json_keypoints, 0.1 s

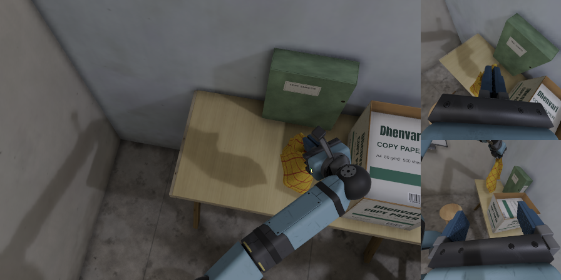R 385 -52 508, 33 91 -26, 89 -21 40, 94. L 618 458 455, 65 50 -57, 62 -79 0, 3. Camera 205 585 1459, 35 11 -93, 20 -98 -4
{"right": {"points": [345.3, -161.1, 539.3, 334.2, -40.2, 485.3, 435.7, -64.1, 531.4]}, "left": {"points": [540.4, 398.0, 524.2, 624.8, 449.5, 455.3, 610.8, 467.4, 455.3]}}

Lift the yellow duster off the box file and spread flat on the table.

{"right": {"points": [345.3, -161.1, 539.3, 334.2, -40.3, 485.3, 435.7, -64.1, 531.4]}, "left": {"points": [540.5, 398.0, 524.2, 624.0, 450.6, 455.3, 611.7, 466.4, 455.3]}}
